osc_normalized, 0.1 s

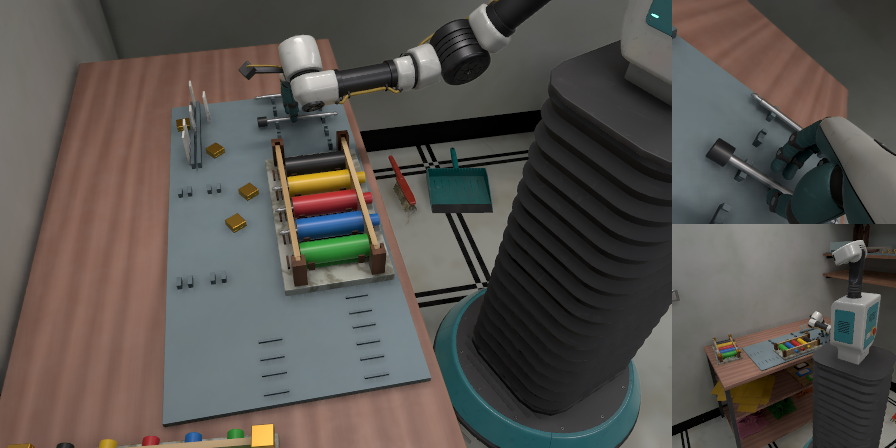R 437 -543 864, 0 0 -100, -35 -94 0, 16, tips 15 31 124, 24 62 125, 6 63 125, -10 40 66, -21 39 60. Base. Camera 873 416 1621, -34 -59 -73, -86 50 -1

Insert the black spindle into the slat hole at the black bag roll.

[0.007, 0.001, -0.019, 0.000, 0.000, 0.000, 0.67, 0.000, 0.000, 0.000, 0.000, 0.000, 0.000, 0.000, 0.000, 0.000, 0.000, 0.000, 0.000, 0.000, 0.000, 0.000, 0.000, 0.000, 0.000]
